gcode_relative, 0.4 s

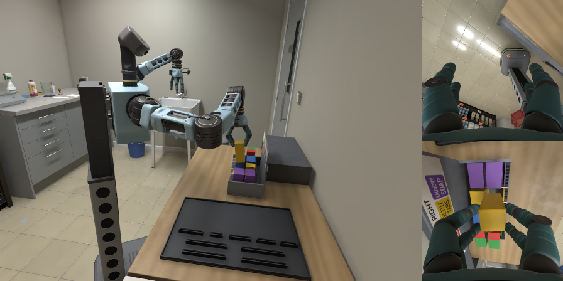R 476 -279 1070, 12 -8 -99, -81 56 -14, 37, tips 18 -27 130, 19 26 131, -19 27 131, -19 -26 131. L 381 360 1220, 0 0 -100, 0 -100 0, 112, tips 19 66 131, 19 -66 131, -19 -66 131, -19 66 131. Base. Camera -73 -1109 1431, 41 85 -34, 90 -42 4

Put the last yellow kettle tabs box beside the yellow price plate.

T1 G91 G1 X0.3 Y-0.3 Z-35.9 A0.3 B-0.3 C-0.5 S21.9
